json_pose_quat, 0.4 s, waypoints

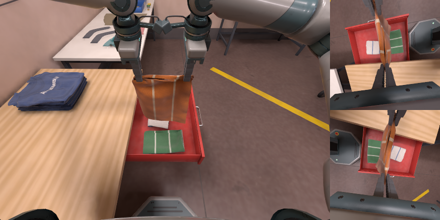R 559 -84 1119, 18 0 -98, 98 1 18, 7. L 557 98 1119, 18 1 -98, -98 -1 -18, 5. Base. Head 0 50. Camera 133 0 1432, 64 0 -77, 0 -100 0
{"right": {"position": [0.559, -0.084, 1.119], "rotation": [0.064, 0.701, 0.707, 0.065], "gripper": 0.007}, "left": {"position": [0.557, 0.098, 1.119], "rotation": [0.066, -0.707, 0.701, -0.062], "gripper": 0.005}, "base": [0.000, 0.000, 0.000], "head": [-0.001, 0.874]}

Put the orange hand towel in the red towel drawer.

{"right": {"position": [0.627, -0.081, 1.023], "rotation": [0.073, 0.688, 0.718, 0.074], "gripper": 0.005}, "left": {"position": [0.617, 0.101, 1.022], "rotation": [0.077, -0.718, 0.688, -0.072], "gripper": 0.000}}
